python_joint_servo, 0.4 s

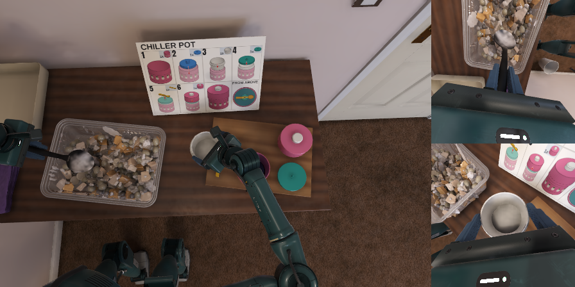R joints 107 81 -108 103 -66 53 -35, 491 -343 1036, 43 48 -76, 75 -66 1, 97. L joints 102 31 -77 88 -77 105 -40, 476 123 1141, 0 -8 -100, -98 19 -1, 19. Torso joints 413. Base. Camera 263 -361 1904, 26 -1 -97, -6 -100 0
right.servo_j([1.867, 1.421, -1.879, 1.796, -1.157, 0.933, -0.612])
right.gripper.move(0.097)
left.servo_j([1.778, 0.548, -1.352, 1.544, -1.352, 1.833, -0.706])
left.gripper.move(0.019)
torso.move(0.413)
base.move(0.000, 0.000, 0.000)

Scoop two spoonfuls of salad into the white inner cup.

right.servo_j([1.850, 1.352, -1.858, 2.121, -1.448, 0.826, -0.128])
right.gripper.move(0.088)
left.gripper.move(0.009)
